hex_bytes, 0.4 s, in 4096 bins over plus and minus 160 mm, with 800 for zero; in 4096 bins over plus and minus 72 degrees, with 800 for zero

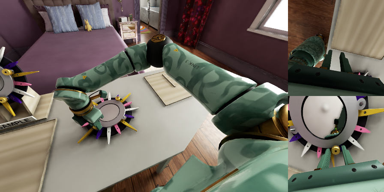R -215 420 224, 0 100 0, 89 0 -45, 35. L -382 305 -32, 1 100 -1, -37 1 93, 24. Base. Head -37 46. Camera 468, 0 72 69, 100 0 0

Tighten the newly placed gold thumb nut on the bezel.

7FF7FE80280280024BAF2800800800800800800C78800800800800800
